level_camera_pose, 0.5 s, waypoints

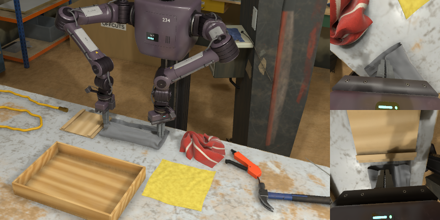R -240 1060 1603, 0 100 0, 34 0 94, 2. L 16 1070 1527, -1 100 0, -89 -1 -45, 3. Base. Camera 1114, 2 53 85, 100 -3 0
R440765651500600500534500594002 L504768632499600500411499455003 B500500500

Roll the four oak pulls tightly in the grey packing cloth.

R440768651500600500534500594004 L504771631499600500411499455004
